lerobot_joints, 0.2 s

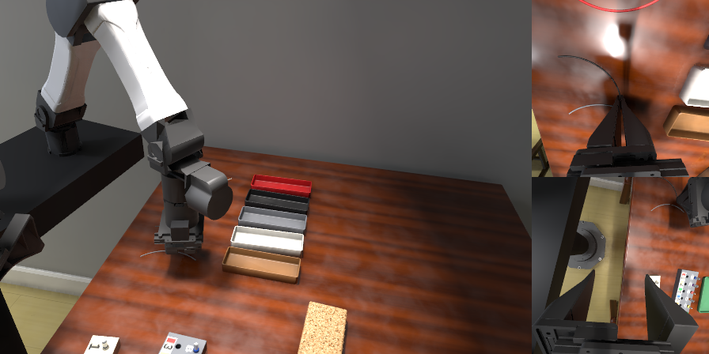R joints 40 3 120 43 76 119, 274 -15 163, 2 34 -94, 97 21 10, 75. L joints 18 36 106 37 89 -46, 400 223 12, 1 -2 -100, 90 44 0, 2. Camera 739 -307 573, -28 79 -54, 93 36 5
{"right_j1.pos": 40.3, "right_j2.pos": 2.7, "right_j3.pos": 120.4, "right_j4.pos": 42.7, "right_j5.pos": 75.9, "right_j6.pos": 118.9, "right_grip.pos": 100, "left_j1.pos": 17.5, "left_j2.pos": 36.1, "left_j3.pos": 105.8, "left_j4.pos": 37.0, "left_j5.pos": 89.0, "left_j6.pos": -46.2, "left_grip.pos": 3}

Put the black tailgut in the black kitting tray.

{"right_j1.pos": 40.3, "right_j2.pos": 2.7, "right_j3.pos": 120.4, "right_j4.pos": 42.7, "right_j5.pos": 75.9, "right_j6.pos": 118.9, "right_grip.pos": 100, "left_j1.pos": 17.6, "left_j2.pos": 36.2, "left_j3.pos": 105.7, "left_j4.pos": 37.1, "left_j5.pos": 89.1, "left_j6.pos": -46.1, "left_grip.pos": 0}
